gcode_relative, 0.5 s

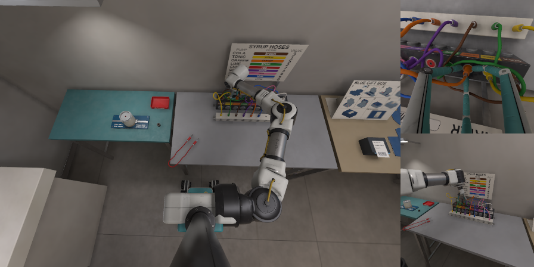R 737 -271 128, 12 -15 -98, 45 89 -8, 27, tips 0 -21 198, 16 11 198, -19 7 198. Base. Head 0 68. Camera 34 -6 1168, 37 0 -93, 0 -100 0

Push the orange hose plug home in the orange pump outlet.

G91 G1 X-2.2 Y2.2 Z34.2 A0.0 B0.0 C0.0 S40.7
M100 (thumb) 0.0 9.1 -3.1
M100 (index) -11.2 -8.0 -4.4
M100 (middle) 13.2 -4.9 -4.2
